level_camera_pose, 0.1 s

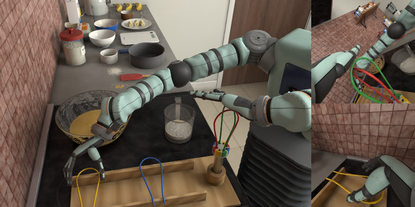R -185 587 465, 14 70 -70, -98 1 -19, 70, tips 12 -2 105, 18 81 106, 3 81 105. L 150 429 521, -39 88 27, 73 47 -49, 24, tips 47 -87 62, 22 -118 84, 3 -130 85. Base. Camera 657, 0 59 81, 100 0 0
R454647366514570430402501481070t500500500i500500500m500500500 L538607380461588527573547451024t500500500i500500500m500500500 B500500500

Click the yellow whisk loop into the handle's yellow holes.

R454651364514570430402501481070m500499500 L538609380461588527573547451024i501498497m500499499
